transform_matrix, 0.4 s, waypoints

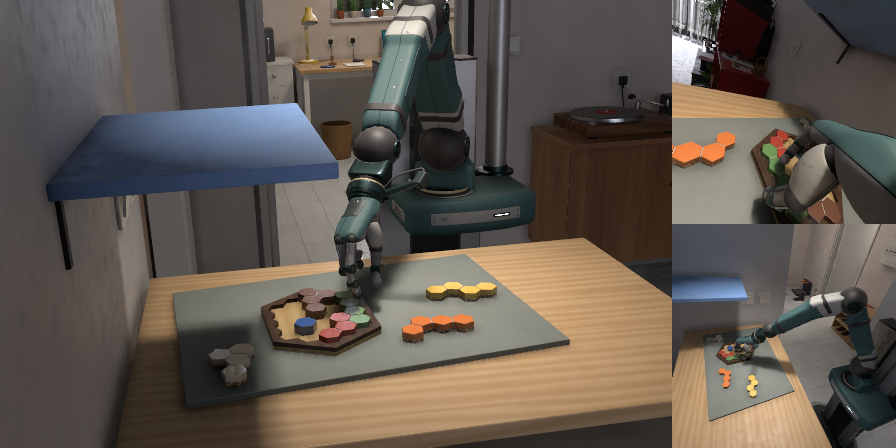R 585 -297 65, 24 10 -96, 66 -75 9, 23, tips 15 20 124, 15 73 126, 7 43 71. Base. Camera 1664 -515 531, -94 15 -31, 17 98 -4
matrix: 0.711 0.660 0.245 0.585 0.658 -0.746 0.100 -0.297 0.248 0.090 -0.964 0.065; gripper: 0.023; thumb: 0.015 0.020 0.124; index: 0.015 0.073 0.126; middle: 0.007 0.043 0.071
base: 0.000 0.000 0.000

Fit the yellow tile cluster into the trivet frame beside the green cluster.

matrix: 0.520 0.815 0.255 0.601 0.844 -0.537 -0.003 -0.227 0.135 0.217 -0.967 0.068; gripper: 0.022; middle: 0.007 0.044 0.073
base: 0.000 0.000 -0.001
